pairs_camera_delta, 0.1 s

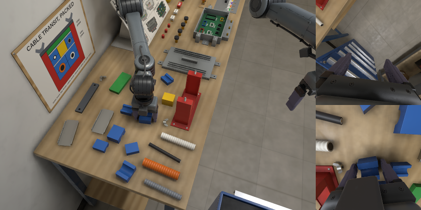R -51 50 1038, 0 58 82, -99 -12 9, 70. L 458 -11 766, 0 58 81, 96 -22 15, 94. Base. Camera 894, 0 -58 -81

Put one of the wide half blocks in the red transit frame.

R: position x=-1 y=+1 z=+1 rotation rx=-0.1 ry=+0.0 rz=+0.0 grip=-40 | L: position x=+0 y=+0 z=+0 | base forward=+0 left=+0 turn_left=+0.0
